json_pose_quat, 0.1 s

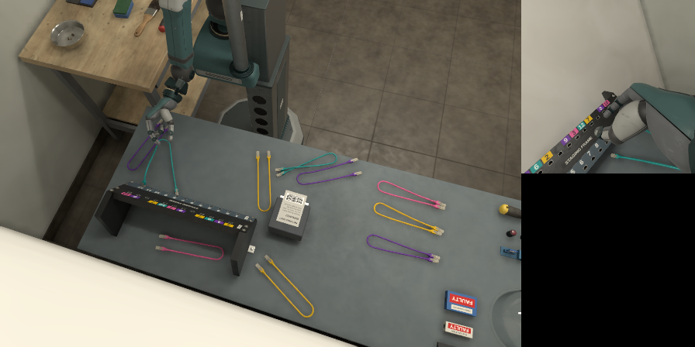R 84 530 1070, -50 79 -35, 85 53 -1, 12, tips 15 28 125, 15 66 126, 7 44 74. Base. Camera -432 933 2090, 16 -34 -93, -95 -30 -5
{"arm": {"position": [0.084, 0.530, 1.070], "rotation": [0.501, -0.400, -0.718, -0.271], "gripper": 0.012, "thumb": [0.015, 0.028, 0.125], "index": [0.015, 0.066, 0.126], "middle": [0.007, 0.044, 0.074]}, "base": [0.000, 0.000, 0.000]}

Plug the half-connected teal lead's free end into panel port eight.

{"arm": {"position": [0.067, 0.554, 1.009], "rotation": [0.508, -0.390, -0.723, -0.260], "thumb": [0.016, 0.028, 0.125]}, "base": [0.000, 0.000, -0.001]}
